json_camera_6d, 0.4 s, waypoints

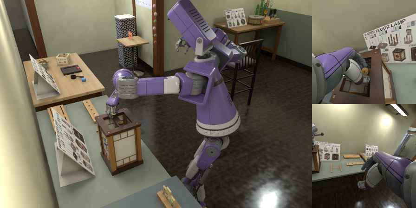R 183 -378 1826, -30 93 22, -95 -32 6, 38, tips 15 20 124, 23 73 126, 6 73 125, -10 40 66. L -241 55 1459, 1 86 52, 54 -44 71, 30, tips 15 -25 124, 24 -69 125, 7 -70 125, -10 -40 66. Base. Camera 1095, -2 -86 -51
{"right": {"position": [0.183, -0.378, 1.826], "rotation": [-0.127, 0.193, -0.973, -0.946, -0.320, 0.060], "gripper": 0.038, "thumb": [0.015, 0.020, 0.124], "index": [0.023, 0.073, 0.126], "middle": [0.006, 0.073, 0.125], "ring": [-0.010, 0.040, 0.066]}, "left": {"position": [-0.241, 0.055, 1.459], "rotation": [-0.838, -0.273, 0.472, 0.545, -0.439, 0.714], "gripper": 0.030, "thumb": [0.015, -0.025, 0.124], "index": [0.024, -0.069, 0.125], "middle": [0.007, -0.070, 0.125], "ring": [-0.010, -0.040, 0.066]}, "base": [0.000, 0.000, 0.000]}

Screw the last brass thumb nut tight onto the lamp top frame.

{"right": {"position": [0.183, -0.378, 1.826], "rotation": [-0.127, 0.192, -0.973, -0.945, -0.321, 0.060], "gripper": 0.038, "thumb": [0.014, 0.020, 0.125], "index": [0.023, 0.073, 0.126], "middle": [0.006, 0.073, 0.125], "ring": [-0.010, 0.040, 0.066]}, "left": {"position": [-0.240, 0.054, 1.459], "rotation": [-0.961, -0.123, 0.246, 0.274, -0.495, 0.824], "gripper": 0.023, "thumb": [0.015, -0.025, 0.124], "index": [0.024, -0.063, 0.125], "middle": [0.007, -0.061, 0.125], "ring": [-0.010, -0.040, 0.066]}, "base": [0.000, 0.000, 0.000]}
